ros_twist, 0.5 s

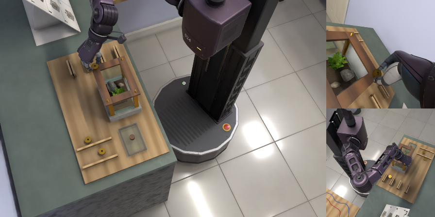R 460 -149 1038, 0 0 -100, 99 10 0, 11, tips 11 22 105, 13 53 106, 6 38 58, -8 33 53, -18 34 48. Base. Camera 697 476 2066, -28 -31 -91, -77 64 2

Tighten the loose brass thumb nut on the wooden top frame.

twist: {linear: {x: 0.000, y: 0.000, z: 0.000}, angular: {x: 0.00, y: 0.00, z: 0.00}}
gripper: {position: 0.016}
thumb: {thumb_x: -0.022, thumb_y: -0.016, thumb_z: 0.003}
index: {index_x: 0.016, index_y: 0.016, index_z: 0.003}
middle: {middle_x: 0.000, middle_y: 0.000, middle_z: 0.000}
ring: {ring_x: 0.000, ring_y: 0.000, ring_z: 0.000}
little: {little_x: 0.000, little_y: 0.000, little_z: 0.000}
cmd_vel: {linear: {x: 0.000, y: 0.000}, angular: {z: 0.000}}
